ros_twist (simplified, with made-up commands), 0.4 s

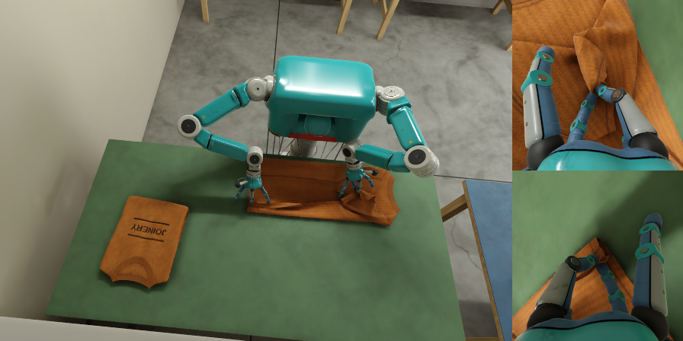R 418 -251 36, 61 2 -79, -79 -1 -61, 0, tips 0 -8 124, 80 0 120, 0 5 123, -75 0 122. L 317 218 43, 49 31 -82, 78 26 57, 0, tips 0 6 125, 75 0 122, 0 -7 125, -83 0 119. Base. Camera 964 -224 1353, -47 -1 -88, -10 99 3

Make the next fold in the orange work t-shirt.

right_twist: {linear: {x: 0.000, y: 0.000, z: 0.000}, angular: {x: 0.00, y: 0.00, z: 0.00}}
right_gripper: {position: 0.001}
right_thumb: {thumb_x: 0.000, thumb_y: 0.000, thumb_z: 0.000}
right_index: {index_x: 0.000, index_y: 0.000, index_z: 0.000}
right_middle: {middle_x: 0.000, middle_y: 0.000, middle_z: 0.000}
right_ring: {ring_x: 0.000, ring_y: 0.000, ring_z: 0.000}
left_twist: {linear: {x: 0.000, y: 0.001, z: 0.000}, angular: {x: 0.00, y: 0.00, z: 0.00}}
left_gripper: {position: 0.000}
left_thumb: {thumb_x: 0.000, thumb_y: 0.000, thumb_z: 0.000}
left_index: {index_x: 0.000, index_y: 0.000, index_z: 0.000}
left_middle: {middle_x: 0.000, middle_y: 0.000, middle_z: 0.000}
left_ring: {ring_x: 0.000, ring_y: 0.000, ring_z: 0.000}
cmd_vel: {linear: {x: 0.000, y: 0.000}, angular: {z: 0.000}}
